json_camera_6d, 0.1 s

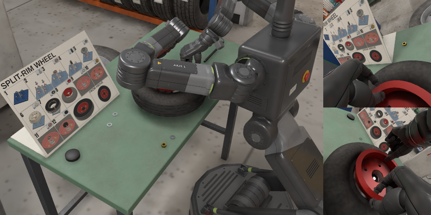R 111 -144 1380, -1 76 65, -100 3 -5, 1, tips 15 36 124, 16 58 126, 7 45 62, -10 43 56, -22 41 51. L -49 -135 1373, 1 76 65, 100 -5 4, 1, tips 15 -35 124, 16 -56 125, 7 -45 63, -10 -42 56, -22 -41 51. Base. Camera 940, 0 -75 -66
{"right": {"position": [0.111, -0.144, 1.380], "rotation": [0.063, 0.652, -0.756, -0.998, 0.034, -0.053], "gripper": 0.001, "thumb": [0.015, 0.036, 0.124], "index": [0.016, 0.058, 0.126], "middle": [0.007, 0.045, 0.062], "ring": [-0.010, 0.043, 0.056], "little": [-0.022, 0.041, 0.051]}, "left": {"position": [-0.049, -0.135, 1.373], "rotation": [-0.064, -0.647, 0.760, 0.998, -0.046, 0.044], "gripper": 0.001, "thumb": [0.015, -0.035, 0.124], "index": [0.016, -0.056, 0.125], "middle": [0.007, -0.045, 0.063], "ring": [-0.010, -0.042, 0.056], "little": [-0.022, -0.041, 0.051]}, "base": [0.000, 0.000, 0.000]}

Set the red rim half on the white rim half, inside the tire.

{"right": {"position": [0.111, -0.143, 1.381], "rotation": [0.065, 0.652, -0.756, -0.998, 0.038, -0.053], "gripper": 0.000, "thumb": [0.017, 0.050, 0.119], "index": [0.018, 0.040, 0.120], "middle": [0.007, 0.045, 0.063], "ring": [-0.010, 0.043, 0.056], "little": [-0.021, 0.041, 0.052]}, "left": {"position": [-0.050, -0.136, 1.372], "rotation": [-0.066, -0.650, 0.757, 0.998, -0.043, 0.049], "gripper": 0.000, "thumb": [0.016, -0.051, 0.119], "index": [0.018, -0.044, 0.120], "middle": [0.007, -0.045, 0.063], "ring": [-0.010, -0.042, 0.056], "little": [-0.021, -0.041, 0.051]}, "base": [0.000, 0.000, 0.000]}
